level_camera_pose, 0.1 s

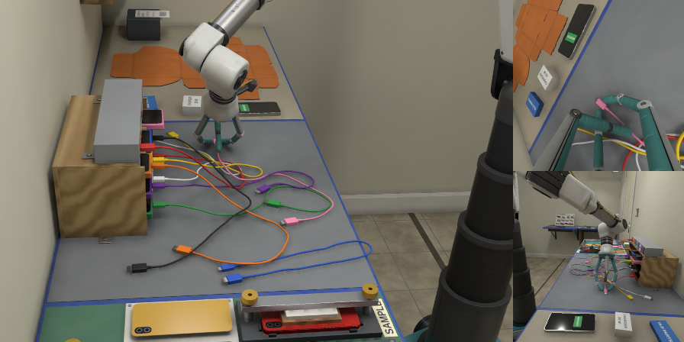R -61 728 1406, -9 82 57, 13 57 -81, 46, tips 0 53 154, 15 9 200, -15 9 199. Base. Camera 1596, 3 50 86, 100 -5 0
R485682601491582557513557419046t500500500i500500500m500500500 B500500500

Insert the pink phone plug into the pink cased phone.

R485684601492582557512557419046i500501500m500499500
